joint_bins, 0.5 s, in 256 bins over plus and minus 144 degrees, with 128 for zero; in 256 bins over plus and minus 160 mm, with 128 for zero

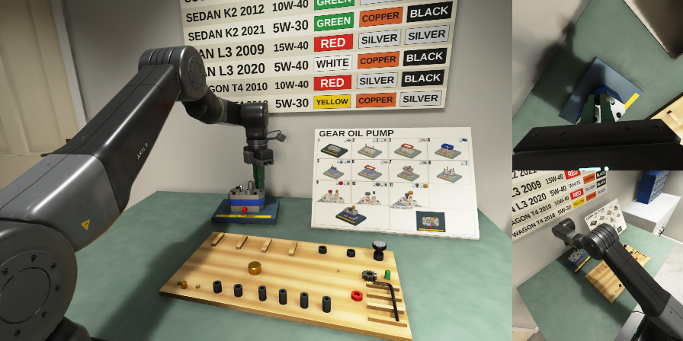R joints 1 71 30 0 79 44, 796 -81 95, 0 0 -100, -71 -71 0, 9. Torso joints 529. Base. Camera -94 -308 410, 93 25 -28, 24 -97 -5

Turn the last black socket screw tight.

128 127 130 128 127 185 0 128 128 128 128
